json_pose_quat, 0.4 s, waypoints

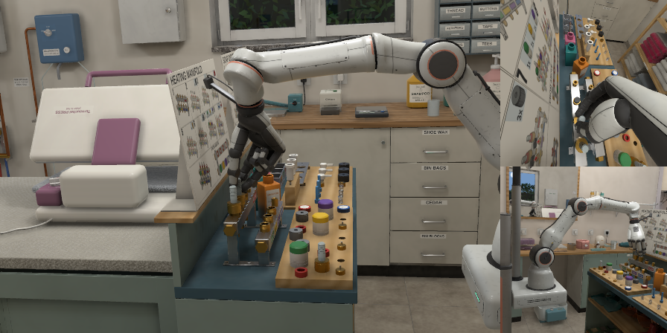R 733 -25 1039, 37 17 -91, -47 -82 -34, 9, tips 20 52 176, 33 79 177, 9 85 178, -14 59 81, -31 59 73. Base. Camera 450 1349 1435, 17 -95 -25, -98 -17 -5
{"arm": {"position": [0.733, -0.025, 1.039], "rotation": [0.134, -0.940, 0.271, -0.157], "gripper": 0.009, "thumb": [0.020, 0.052, 0.176], "index": [0.033, 0.079, 0.177], "middle": [0.009, 0.085, 0.178], "ring": [-0.014, 0.059, 0.081], "little": [-0.031, 0.059, 0.073]}, "base": [0.000, 0.000, 0.000]}

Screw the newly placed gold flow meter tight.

{"arm": {"position": [0.733, -0.024, 1.038], "rotation": [0.086, -0.821, 0.533, -0.186], "gripper": 0.000, "thumb": [0.025, 0.071, 0.170], "index": [0.032, 0.075, 0.175], "middle": [0.008, 0.073, 0.173], "ring": [-0.014, 0.062, 0.079]}, "base": [0.000, 0.000, 0.001]}
